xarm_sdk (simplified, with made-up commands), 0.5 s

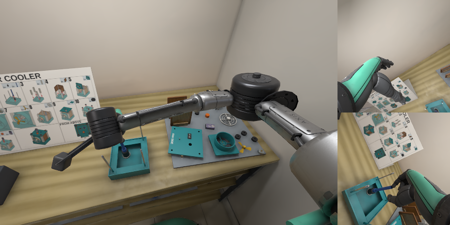R 407 78 171, 18 -20 -96, 88 46 7, 12, tips 15 27 125, 15 66 125, 6 43 74, -10 40 66, -22 39 59. L 579 69 566, 0 0 -100, -100 0 0, 96, tips 15 12 123, 21 -106 124, 4 -106 125, -13 -107 122, -28 -104 102. Base. Head -14 41. Camera 108 -20 549, 69 -18 -70, -23 -97 1
right.set_servo_cartesian([407.5, 77.9, 170.8, 175.7, 15.0, 116.6])
right.set_gripper_position(110)
right.move_thumb(15.4, 27.3, 124.8)
right.move_index(14.9, 66.1, 124.9)
right.move_middle(6.2, 43.2, 74.3)
right.move_ring(-9.9, 40.3, 65.8)
right.move_little(-21.6, 39.4, 59.4)
left.set_servo_cartesian([579.2, 69.4, 566.1, -179.7, 0.0, -90.0])
left.set_gripper_position(850)
left.move_thumb(15.1, 12.0, 123.1)
left.move_index(21.1, -105.7, 124.2)
left.move_middle(4.0, -106.2, 125.3)
left.move_ring(-12.5, -106.9, 121.5)
left.move_little(-28.1, -104.4, 102.2)
base.move(0.0, 0.0, 0.0)
head.move(-13.6, 41.2)

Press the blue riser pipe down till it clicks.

right.set_servo_cartesian([406.8, 77.2, 156.4, 176.1, 15.0, 116.7])
right.set_gripper_position(107)
right.move_thumb(15.6, 27.3, 124.8)
right.move_index(14.8, 66.0, 125.1)
right.move_middle(5.8, 43.7, 73.9)
right.move_ring(-10.0, 40.2, 65.1)
right.move_little(-21.8, 39.3, 59.1)
left.set_servo_cartesian([579.6, 69.6, 565.8, -179.7, 0.0, -90.0])
head.move(-13.5, 41.2)
